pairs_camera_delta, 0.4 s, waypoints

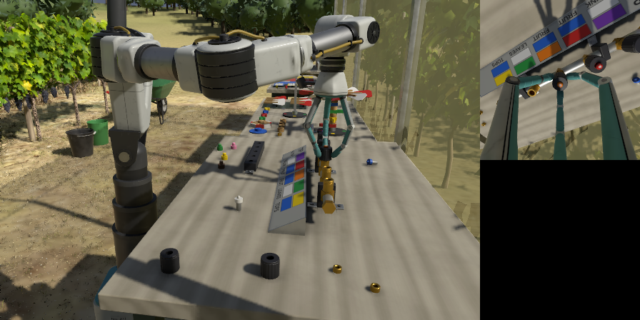R 222 -21 975, 0 95 31, 92 -12 36, 29, tips 0 -21 200, 19 11 199, -17 10 199. Base. Camera 387, 0 -95 -31

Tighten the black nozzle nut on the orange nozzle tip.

position x=+0 y=+0 z=+0 rotation rx=+0.3 ry=+45.3 rz=+14.6 grip=-19 thumb thumb_x=+0 thumb_y=+19 thumb_z=-6 index index_x=-22 index_y=-12 index_z=-8 middle middle_x=+23 middle_y=-13 middle_z=-9
